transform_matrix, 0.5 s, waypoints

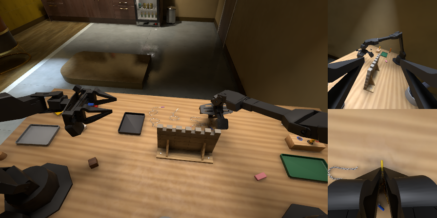R 521 -161 12, 26 5 -96, 20 -98 0, 4. L 256 209 297, 20 -98 -9, -95 -21 22, 66. Camera -52 3 630, 69 10 -72, 15 -99 1
right matrix: 0.945 0.195 0.262 0.521 0.188 -0.981 0.052 -0.161 0.267 0.000 -0.964 0.012; gripper: 0.004
left matrix: 0.233 -0.952 0.198 0.256 -0.044 -0.214 -0.976 0.209 0.971 0.219 -0.092 0.297; gripper: 0.066

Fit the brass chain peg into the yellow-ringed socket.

right matrix: 0.954 0.020 0.299 0.523 -0.010 -0.995 0.097 -0.163 0.299 -0.096 -0.949 0.056; gripper: 0.000
left matrix: 0.235 -0.952 0.199 0.256 -0.044 -0.215 -0.976 0.209 0.971 0.220 -0.092 0.296
